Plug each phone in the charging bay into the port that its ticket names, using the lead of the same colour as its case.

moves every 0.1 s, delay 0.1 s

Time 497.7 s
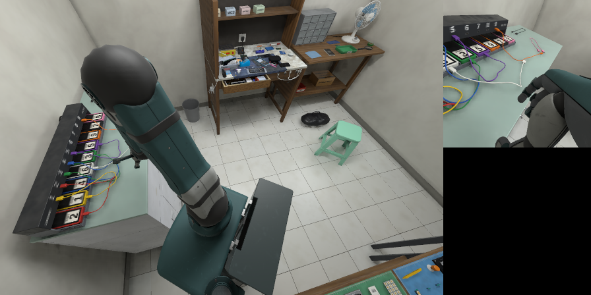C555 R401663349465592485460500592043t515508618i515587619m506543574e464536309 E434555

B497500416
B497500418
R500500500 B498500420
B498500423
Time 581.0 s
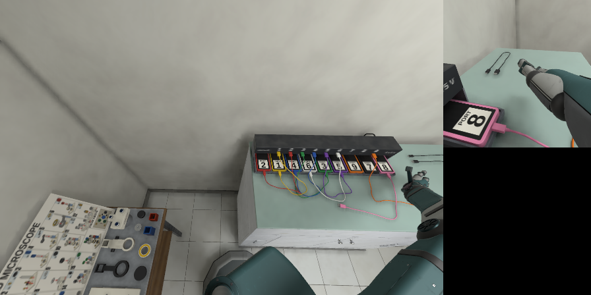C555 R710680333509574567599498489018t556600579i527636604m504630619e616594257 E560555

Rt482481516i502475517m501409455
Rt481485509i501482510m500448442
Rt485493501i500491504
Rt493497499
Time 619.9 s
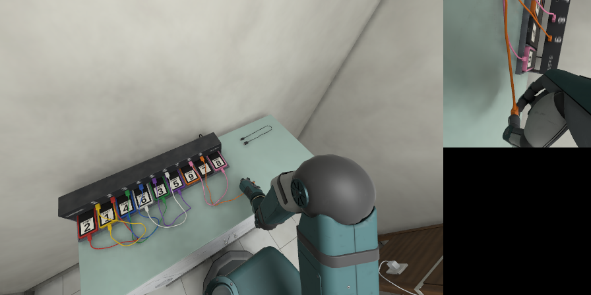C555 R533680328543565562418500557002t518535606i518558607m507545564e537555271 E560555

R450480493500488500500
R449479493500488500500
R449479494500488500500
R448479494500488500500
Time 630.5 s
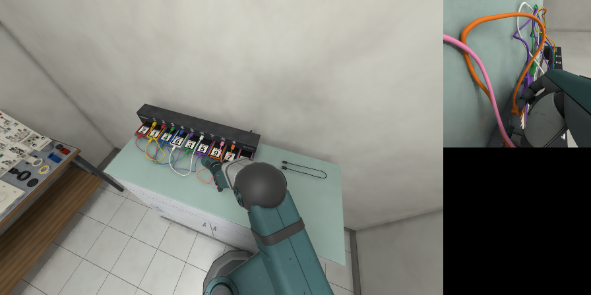C555 R490690366528567569409496541001t517536606i519559608m507545563e519576282 E560555

hold
hold
hold
hold
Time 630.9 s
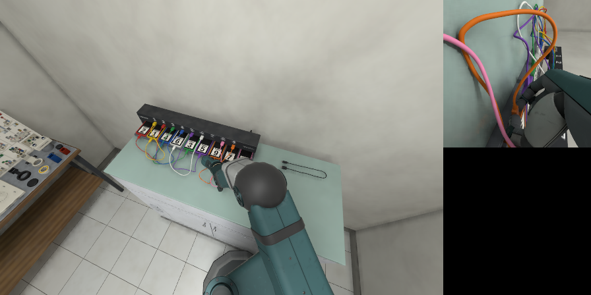C555 R490690366528567569409497541001t517535606i519559608m507545563e519576282 E560555

hold
hold
hold
hold
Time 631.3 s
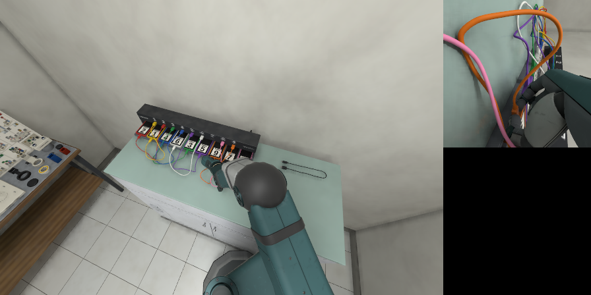C555 R490690366528567569409497541001t517535606i519559608m507545563e519576282 E560555

hold
hold
hold
hold
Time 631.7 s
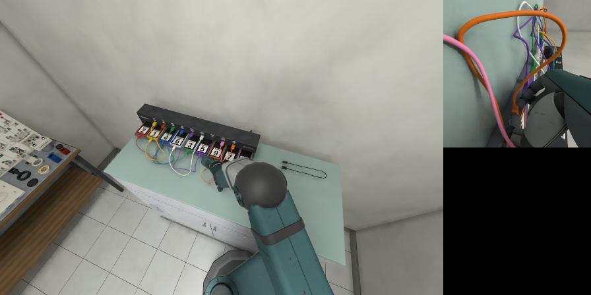C555 R490690366528567569409497541001t517535606i519559608m507545563e519576282 E560555

hold
hold
R502501503
R502501501t503519489
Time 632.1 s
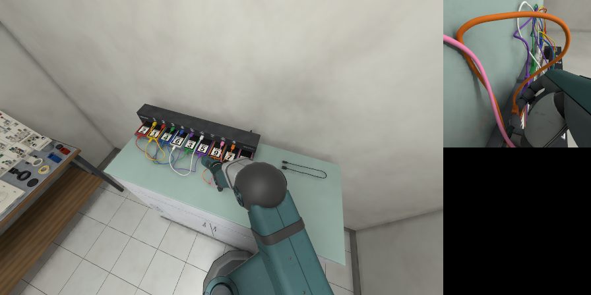C555 R490690366528567569409497541001t517535606i519559608m507545563e519576282 E560555

Rt502514493i502487492m500500502
Rt501502498i500498497m500499506
R501501501t500494502i499506500m499499510
Rt500491501i498507500m499499509
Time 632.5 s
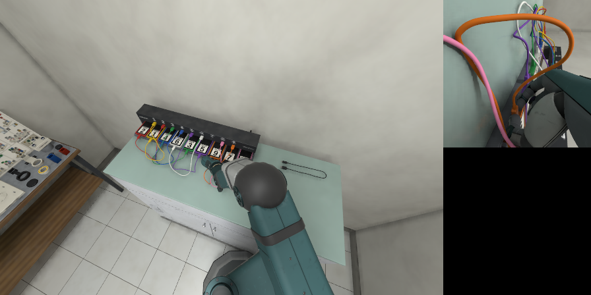C555 R490690366528567569409496541001t518536605i519560607m507544567e519576281 E560555

Rt500491502i498508501
Rt500496500i499503500
R500500499
R500499499t499494500i499505500
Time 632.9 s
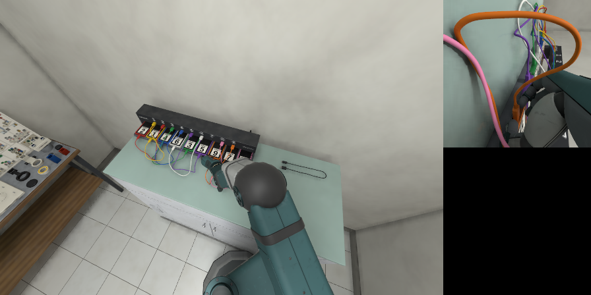C555 R490690366528567569409496541013t518527607i517567608m506543574e519576281 E560555

R498495495500499500500t498486505i498517508
R497490491t497484510i498517510
R496484487500498500500
R497479485i500504503
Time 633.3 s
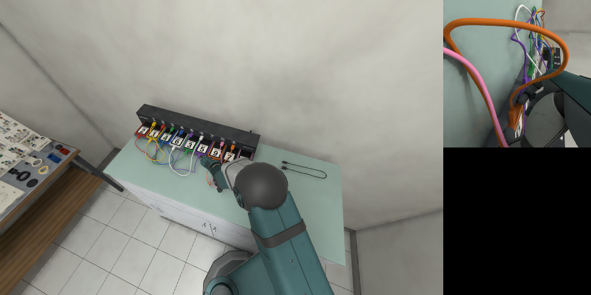C555 R489688363527567569408496540036t515513614i515583617m506543574e518572278 E560555

R506475485498502502500t500497502
R519473487495506504500t500498501
R537475491491512507500t501499500
R551479495488518509500
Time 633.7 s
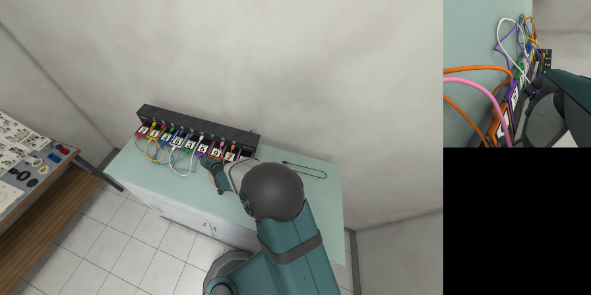C555 R493677357528571564411494545041t515509618i515585618m506543574e524560272 E560555

R560486497487521511500
R563493497488523511500
R564499497488524511500
R564502498489525512500
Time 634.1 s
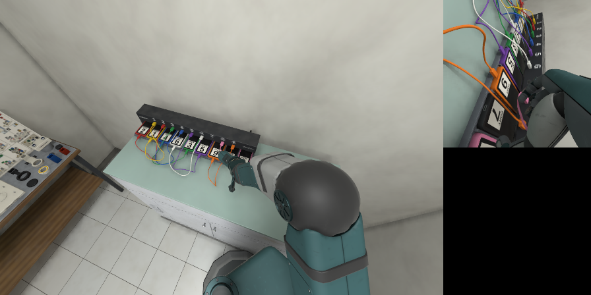C555 R517673354531586541430492571041t516509617i515585618m506543574e536553269 E560555

R565505497489526512500
R566505496490526512500
R566504496491526512500
R565503495491527512500t499498500
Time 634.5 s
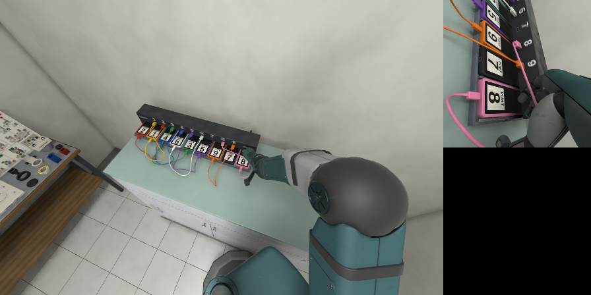C555 R544675352526595516463495593039t517510617i515585618m506543574e548552269 E560555

R564502494492527512500
R564503495493528512500t498498500
R563503496493528512500
R561503496494527511500t499500500
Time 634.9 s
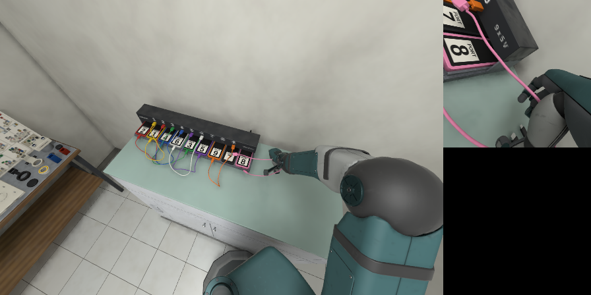C555 R569677349510599497503503600042t515508617i515585618m506543574e559553269 E560555

R551503495495522509500t501501500
R537502496497515506500
R520501498498508503500
R508500499
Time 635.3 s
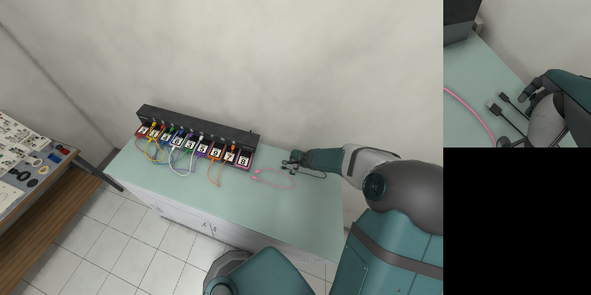C555 R587678348496599489531511594041t515509617i515585618m506543574e566556270 E560555

hold
hold
R501500499
hold
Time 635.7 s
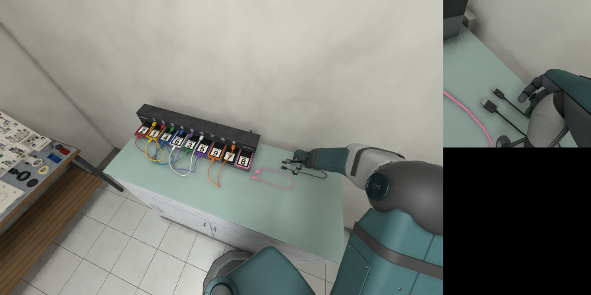C555 R588678347495599489532512594041t515509617i515585618m506543574e567556270 E560555

hold
Rt502500501i500502500
Rt524512502i501514500m500500511
Rt547533495i504534495m498520540
Rt552554479i507543488m498570548
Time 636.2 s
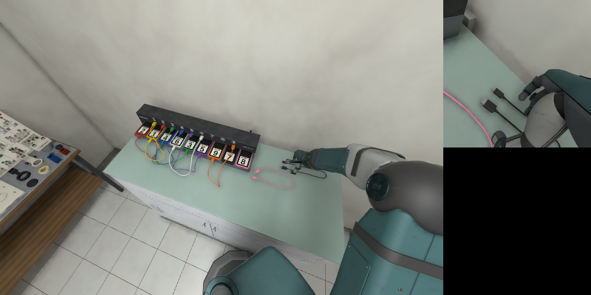C555 R588678347496599489532512594038t541520619i516602618m505545592e567556270 E560555

Rt531567465i508535484m499602517
Rt497564461i508523484m501582489
Rt482542475
Rt490517488m500509493
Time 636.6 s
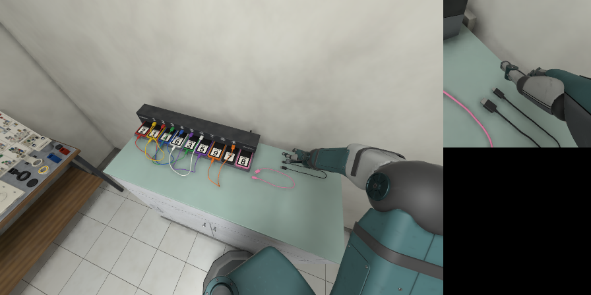C555 R588678347496599489532512594032t566597577i526641599m505646609e567556270 E560555

Rt494501502i501495505m500485510
Rt492491512i502483515m500435517
Rt483484517i502477517m501400484
Rt476483514i501476515m501419447
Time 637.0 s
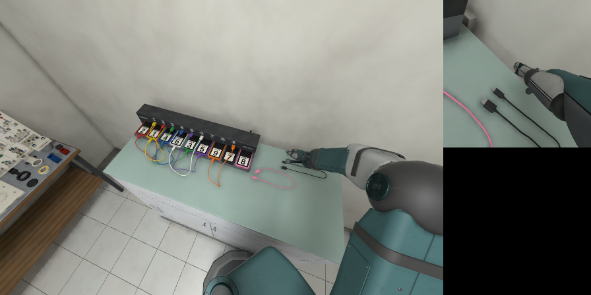C555 R588678347496599489532512594000t554592587i528626612m504578622e567556270 E560555

Rt479488508m501462443
Rt487495502i500491505
Rt496497500
Rt500497500m500500496
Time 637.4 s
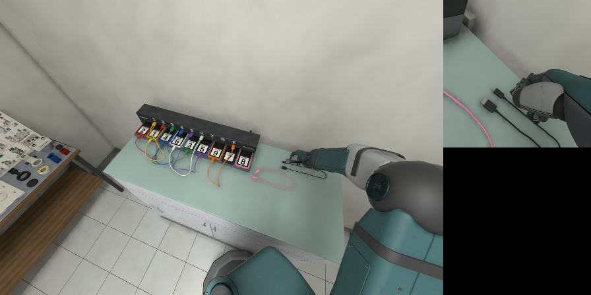C555 R588678347496599489532512594000t533581594i529610621m505540566e567556270 E560555

R499502500504500499500
R496506498514499495500
R492509496523498492500t499499500
R490509495527498491500
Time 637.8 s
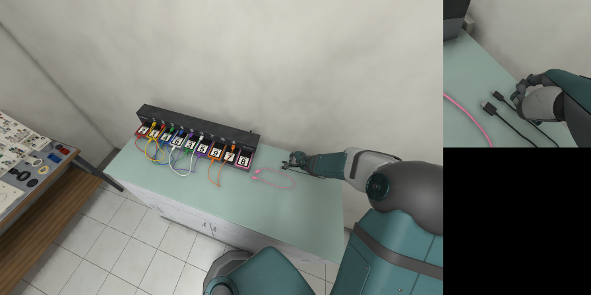C555 R587680347502600507531493595000t533578595i529609622m505540564e566555270 E560555

R491508495523498492500
R495505497513499496500
hold
hold
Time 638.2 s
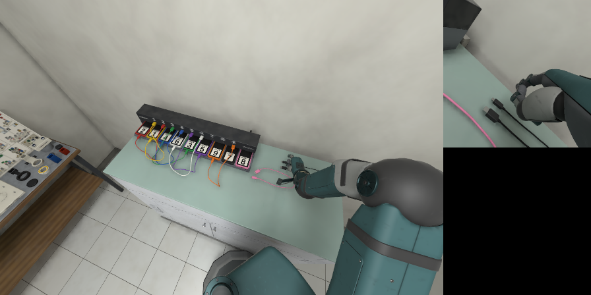C555 R585682347508596528528471591000t532578594i529609622m505540564e566558272 E560555

hold
R500509500
R500519500
R500526500
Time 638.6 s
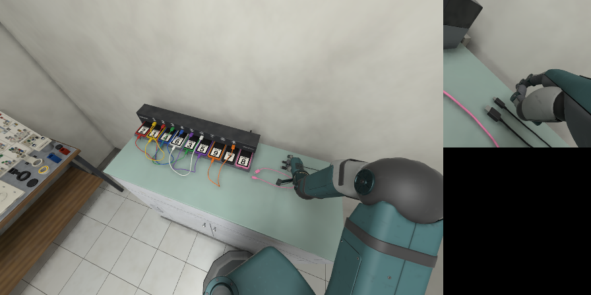C555 R585686347508596528528471592000t532578594i529609622m505540564e567561275 E560555

R500526500
R500522500
R500515500
R500510499
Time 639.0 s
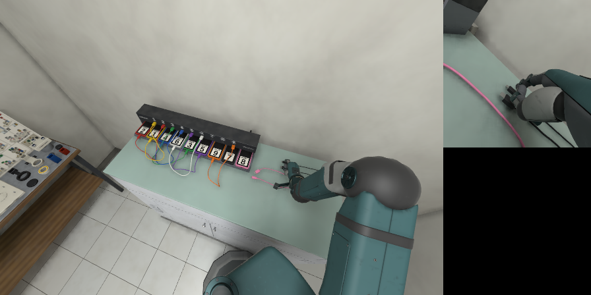C555 R585695347508596528528471592000t532578594i529609622m505540564e568569280 E560555

R500507500
R496504501500499500500
R492503503499498500500i500499500
R487503504499497500500
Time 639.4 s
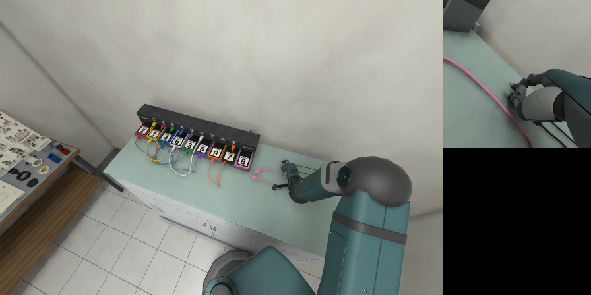C555 R583696348508595529527470592000t532578594i528612621m505540564e568570281 E560555

R484502505499496500500i501497501
R481502505499496500500
R480501506499496500500i502495502
R481501506499496500500
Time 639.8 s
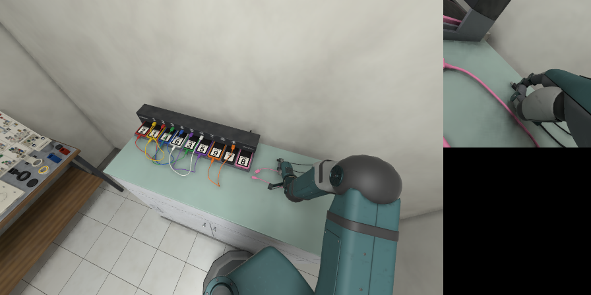C555 R576696350507595530522470593000t532578594i528612620m505540564e564571282 E560555

R481502505499496500500i502495502
R484502504499497500500
R488499503499497500500i501495502
R493487502
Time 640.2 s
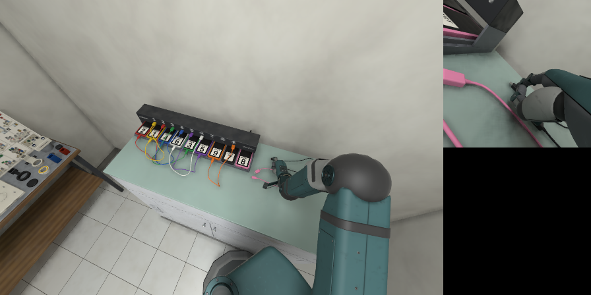C555 R571696352506595530518469593000t532578594i529611621m505540564e561571283 E560555

R497474500i501495501
R499465499499500500500i500499500
R500466499i499503499
R500479500
